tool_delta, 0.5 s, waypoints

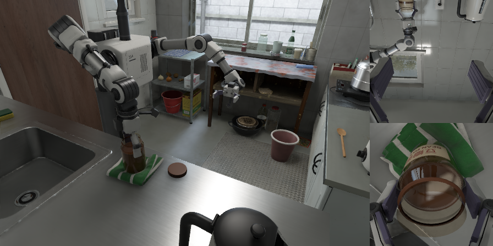R -181 488 663, 0 100 0, 53 0 -85, 80. L 197 473 1066, -49 0 -87, 87 0 -49, 96. Camera 582, 0 50 87, 100 -1 0

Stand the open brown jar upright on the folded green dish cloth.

R501499500500499501514 L500499499
